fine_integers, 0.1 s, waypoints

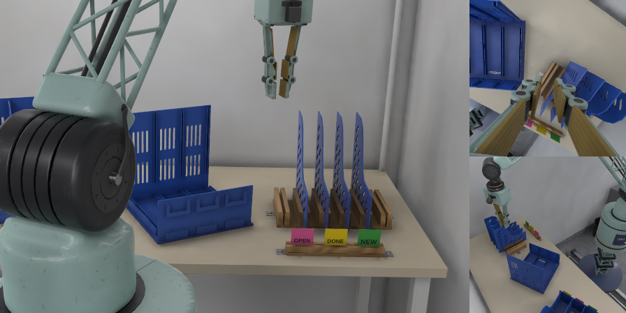R 220 -861 318, 2 0 -100, -53 -85 -1, 24. Base. Camera -585 537 693, 52 -79 -33, -83 -56 3
22001,-86079,31772,-30126,8601,-272,2400,0,0,0

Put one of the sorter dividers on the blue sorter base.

16471,-88612,30772,-28199,13764,-59,2400,4,29,2
